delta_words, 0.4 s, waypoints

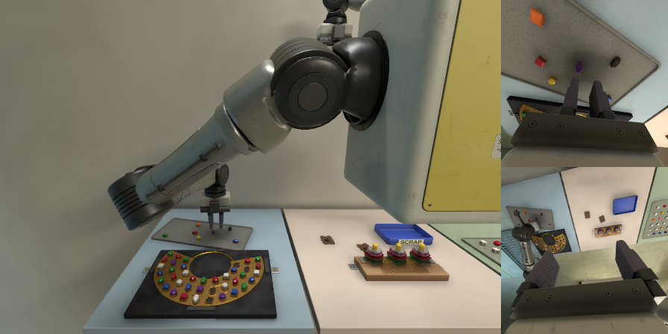R 254 -113 871, 0 100 0, 100 0 2, 94. L -112 403 796, 1 100 0, 100 -1 6, 21. Camera 456, 0 25 97, 100 -1 0

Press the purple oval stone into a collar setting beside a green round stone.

R right 0 L left 14 down 16 away 19 ccw 1
